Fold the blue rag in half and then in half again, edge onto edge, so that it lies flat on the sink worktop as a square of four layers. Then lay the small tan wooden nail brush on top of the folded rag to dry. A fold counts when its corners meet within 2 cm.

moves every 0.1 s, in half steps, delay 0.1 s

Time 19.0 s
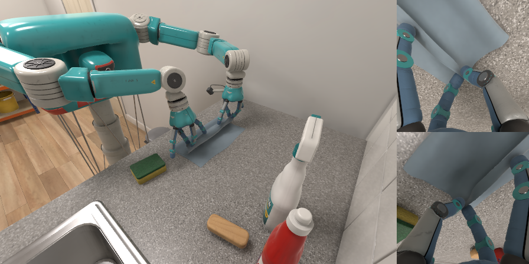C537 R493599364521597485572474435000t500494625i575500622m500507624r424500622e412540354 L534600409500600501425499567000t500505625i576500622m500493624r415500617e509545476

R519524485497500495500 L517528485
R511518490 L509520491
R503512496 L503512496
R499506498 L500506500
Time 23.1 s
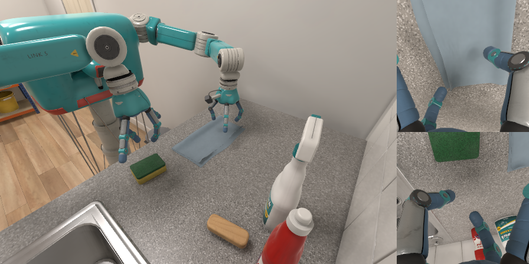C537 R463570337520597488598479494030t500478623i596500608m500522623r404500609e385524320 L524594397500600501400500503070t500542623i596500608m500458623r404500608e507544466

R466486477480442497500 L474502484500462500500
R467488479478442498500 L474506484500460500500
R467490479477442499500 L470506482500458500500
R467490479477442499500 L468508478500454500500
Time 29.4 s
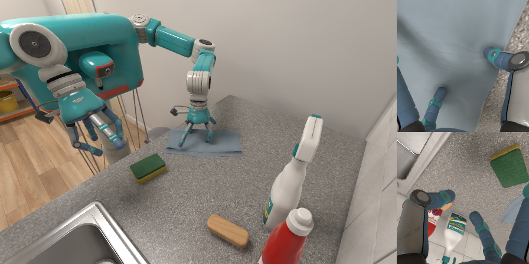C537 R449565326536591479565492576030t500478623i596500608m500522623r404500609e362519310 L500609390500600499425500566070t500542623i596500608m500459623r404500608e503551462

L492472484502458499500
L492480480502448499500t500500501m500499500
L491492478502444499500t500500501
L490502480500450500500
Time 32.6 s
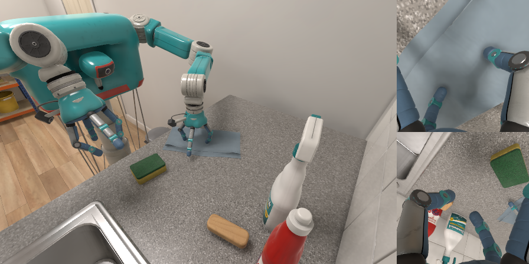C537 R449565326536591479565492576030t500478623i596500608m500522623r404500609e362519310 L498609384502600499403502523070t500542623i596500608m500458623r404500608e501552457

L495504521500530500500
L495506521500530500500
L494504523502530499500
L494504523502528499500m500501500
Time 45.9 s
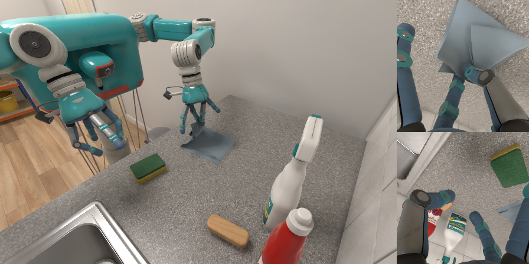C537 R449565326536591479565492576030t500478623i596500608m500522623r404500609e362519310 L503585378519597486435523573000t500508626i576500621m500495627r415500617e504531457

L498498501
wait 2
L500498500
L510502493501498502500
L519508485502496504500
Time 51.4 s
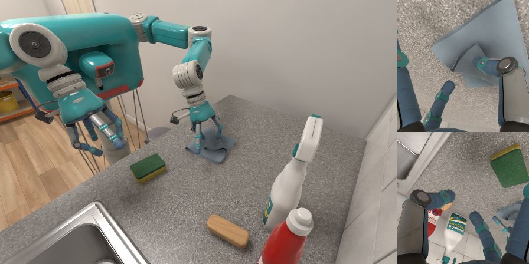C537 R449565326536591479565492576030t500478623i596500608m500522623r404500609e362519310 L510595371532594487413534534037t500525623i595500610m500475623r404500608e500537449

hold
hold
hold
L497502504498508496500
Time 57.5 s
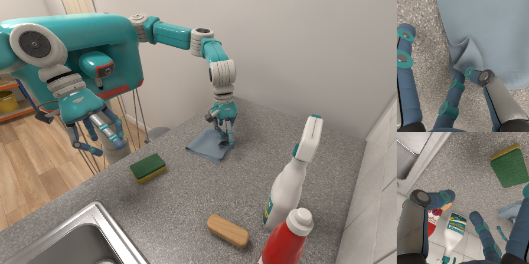C537 R449565326536591479565492576030t500478623i596500608m500522623r404500609e362519310 L526599380511599492403510478000t500507626i575500622m500495627r425500622e502540454

L521506510496474505500
L518506509497480504500
L513504507499484503500
L507502505499488503500
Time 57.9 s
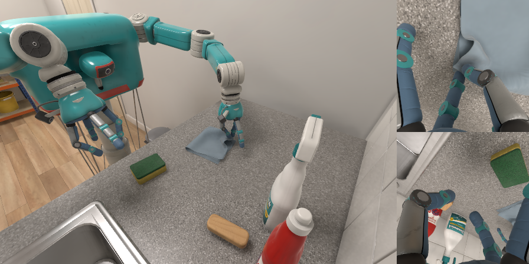C537 R449565326536591479565492576030t500478623i596500608m500522623r404500609e362519310 L530601382510599492407506464000t500507626i575500622m500495627r425500622e502541454

L504500503
L501498502
hold
hold
L502498504496498505500
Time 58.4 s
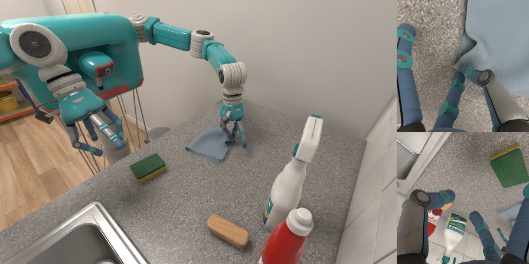C537 R449565326536591479565492576030t500478623i596500608m500522623r404500609e362519310 L531601382509599492408505460000t500507626i575500622m500495627r425500622e502541454

L503498505489494510500
L504500507484492517500
L505502506482490521500
L506502508481490521500
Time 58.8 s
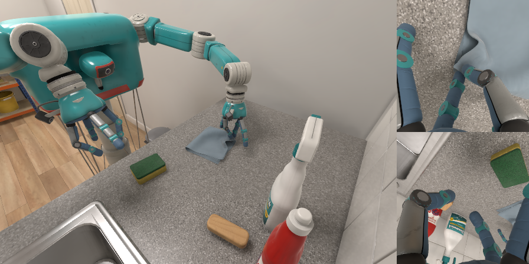C537 R449565326536591479565492576030t500478623i596500608m500522623r404500609e362519310 L532602383500599483410493456000t500507626i575500622m500495627r425500622e503543457

L505504506481490521500
L503506505481490521500
L503506505483492520500
L502506504486494516500
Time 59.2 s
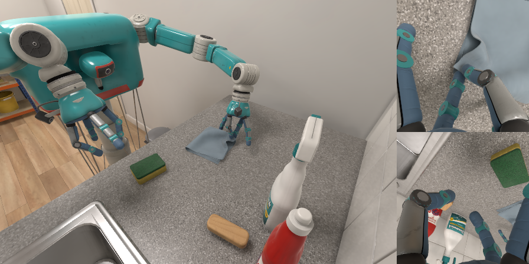C537 R449565326536591479565492576030t500478623i596500608m500522623r404500609e362519310 L533603384487594470417473452000t500507626i575500622m500495627r425500622e505547462

L500504500489496513500
L496500497
L495498494
L493498490
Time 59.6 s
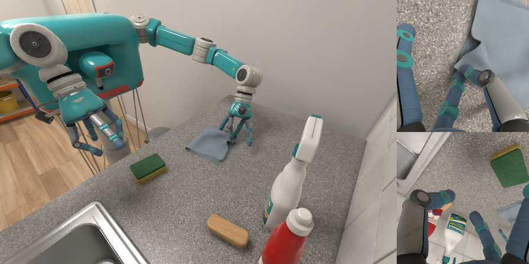C537 R449565326536591479565492576030t500478623i596500608m500522623r404500609e362519310 L533604383481591463420464452000t500507626i575500622m500495627r425500622e505550464

L493498490
L494498492
L494498492
hold
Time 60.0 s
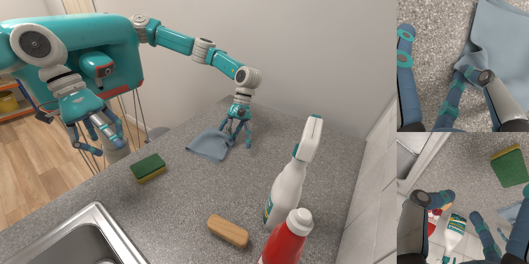C537 R449565326536591479565492576030t500478623i596500608m500522623r404500609e362519310 L532605381481591463420464452000t500507626i575500622m500495627r425500622e504550462

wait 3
Lt500483490m500525486
Lt500491493i506500497m500515492r494500497
Lt500508497i514500492m500495497r488500494
Lt500517498i515500491m500479498r484500491
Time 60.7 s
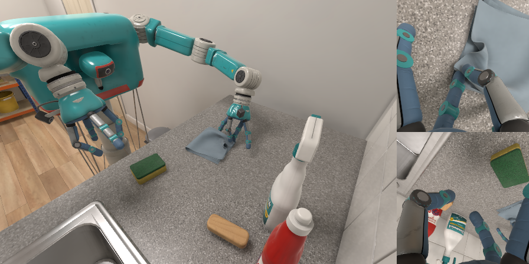C537 R449565326536591479565492576030t500478623i596500608m500522623r404500609e362519310 L531605380481591463420464452000t500509625i578500621m500496627r422500621e504550461

Lt500518498i514500490m500475496r487500491
Li510500492m500478497r491500493
Lt500505500i506500496m500489499
Lm500496500
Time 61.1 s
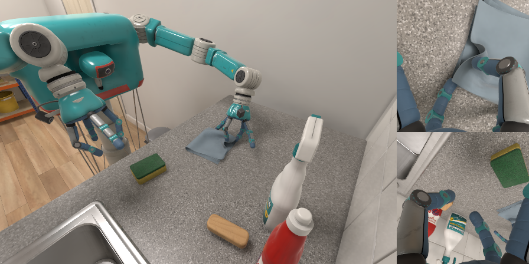C537 R449565326536591479565492576030t500478623i596500608m500522623r404500609e362519310 L531605380481591463420464452035t500526623i593500611m500477623r409500613e504550461

L498496501i501500499
L497496499501496502500r497500497
L496496497501494502500r497500497
L494496497504494503500
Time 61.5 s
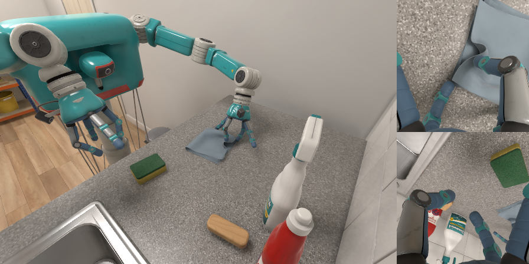C537 R449565326536591479565492576030t500478623i596500608m500522623r404500609e362519310 L531605380481591463421463450040t500527623i595500609m500473623r407500612e503549461

L493496495504494503500r498500498
L493496495504492503500
L494496497504492503500r498500498
L494494497504494503500r498500498
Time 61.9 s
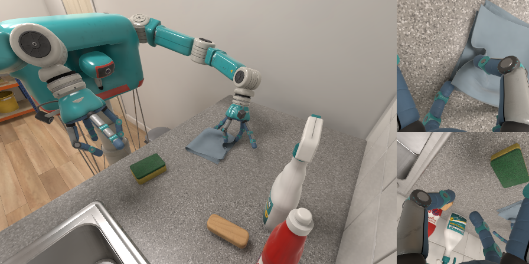C537 R449565326536591479565492576030t500478623i596500608m500522623r404500609e362519310 L530605379481592464424463446040t500527623i596500608m500473623r409500613e503549460

L495496494502494504500
L495496494502492504500
L493494495504492503500r496500497
L494494497504492503500
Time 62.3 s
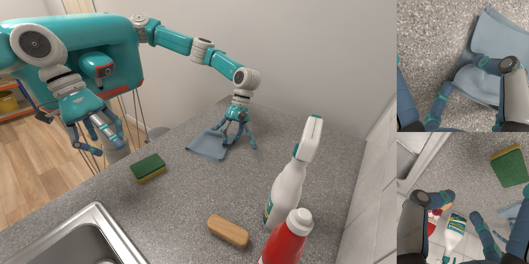C537 R449565326536591479565492576030t500478623i596500608m500522623r404500609e362519310 L529604378480592465428463441040t500527623i596500608m500473623r410500614e502549458

L494496497504494503500
L495498498504494503500r497500497
L495498498r497500497
L497496499r497500497
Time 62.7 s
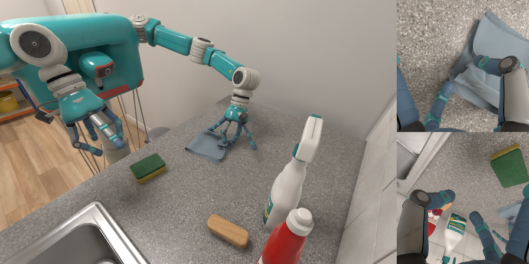C537 R449565326536591479565492576030t500478623i596500608m500522623r404500609e362519310 L528604377480592467432463437040t500527623i596500608m500473623r407500611e502548456

L497496499500500500500
hold
hold
hold
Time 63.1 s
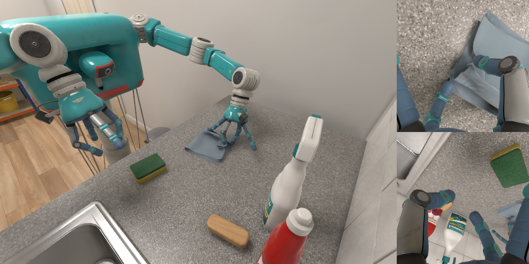C537 R449565326536591479565492576030t500478623i596500608m500522623r404500609e362519310 L528604376480592467433463436040t500527623i596500608m500473623r407500612e501548456

hold
hold
L502494504504496507500t500498500m500502500
L504492503507492514500t500497499m500503499r497500497
L504494498511486512500t500493498i499500501m500509497r498500498
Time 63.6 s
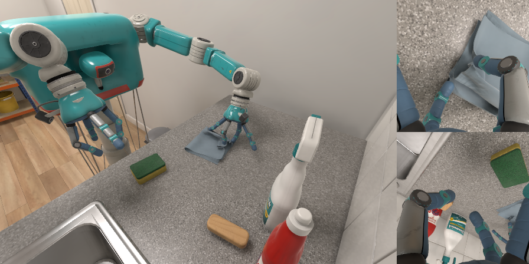C537 R449565326536591479565492576030t500478623i596500608m500522623r404500609e362519310 L528604377479592468434462435040t500527623i596500608m500474623r407500611e501548455

L501496497513480507500t500498499i501500500m500502499r497500497
L499500498514480497500t500495499i499500501m500507498r498500498
L499502498514484488500t500501501i501500500m500498502r496500496
L496502497512490485500t500498500i499500501m500503500r496500497
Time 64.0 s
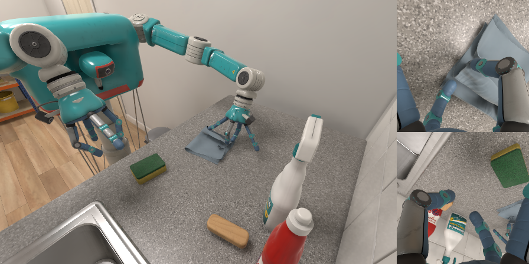C537 R449565326536591479565492576030t500478623i596500608m500522623r404500609e362519310 L529603376478594473445465424029t500522622i596500608m500479621r408500612e498546449

L497500499509494486500t500502501i501500500m500497502
Lm500498501
Lr498500498
hold
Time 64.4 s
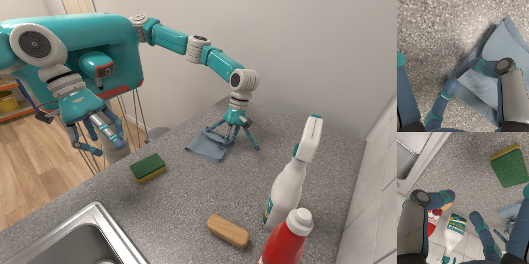C537 R449565326536591479565492576030t500478623i596500608m500522623r404500609e362519310 L529604376487597479447475419031t500522623i596500609m500478623r405500609e498545449

hold
L498498501504498498500t500504500m500496500
L497502499508496494500i502500498
L494504497509496491500
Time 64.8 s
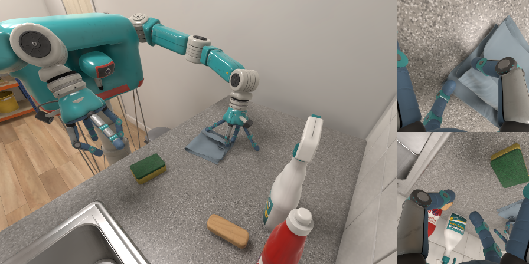C537 R449565326536591479565492576030t500478623i596500608m500522623r404500609e362519310 L529605376488597480448477418035t500524623i595500610m500476623r404500609e498545448

L492504497511494490500
L495506498512494489500
L496508500512494489500
L495508498511496490500
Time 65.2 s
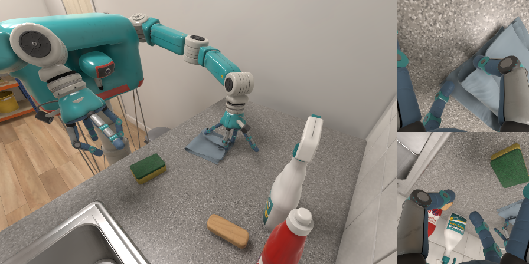C537 R449565326536591479565492576030t500478623i596500608m500522623r404500609e362519310 L529606375497599488450488414039t500526623i595500610m500474623r404500608e496544445

L496508500509496491500
L498508501505498493500
hold
hold
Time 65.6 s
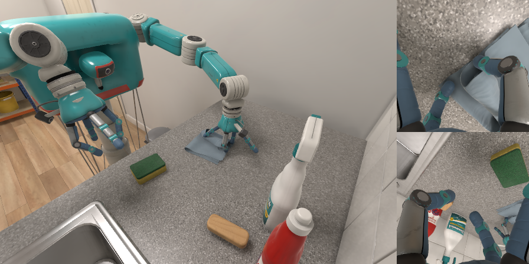C537 R449565326536591479565492576030t500478623i596500608m500522623r404500609e362519310 L528608375503600494451496413038t500526623i595500610m500475622r404500608e494544442

L498502501m500498501
hold
hold
L498500501
hold
Lm500497502
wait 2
L498502501t500509500m500487501
L496502500m500485501
L496502500500502500500m500483500
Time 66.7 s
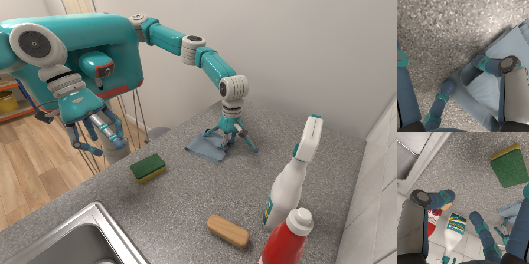C537 R449565326536591479565492576030t500478623i596500608m500522623r404500609e362519310 L528608375503600494451496413041t500528623i595500610m500474623r404500608e494544442

L497502499500504500500m500486500
L496502497500504500500m500489500
L495502498500504500500
L495500498t500497499i501500499m500502500
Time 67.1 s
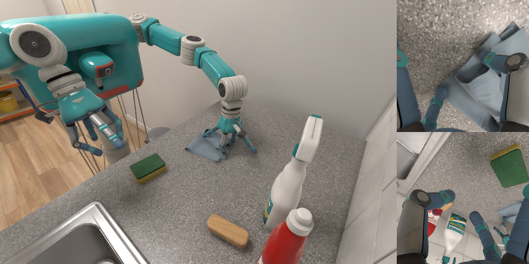C537 R449565326536591479565492576030t500478623i596500608m500522623r404500609e362519310 L527608374503600494449497414062t500535623i595500610m500460622r404500608e493544440

L497500499500502500500t500493499i499500501m500512499r504500503
L497502499500504500500t500489497i496500503m500520496r505500504
L496500497t500490497i494500505m500518496r505500504
Lt500494499i494500504m500510499r505500504
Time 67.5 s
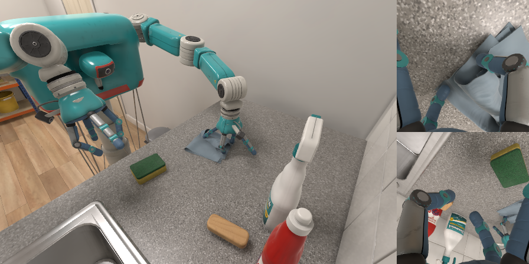C537 R449565326536591479565492576030t500478623i596500608m500522623r404500609e362519310 L527608373503600495447498415041t500527621i592500612m500472620r407500611e492544439

Li495500504m500502501r505500504
L498498501t500500502i496500503m500498502r505500504
Li497500502r506500504
Li502500499m500498501r504500503
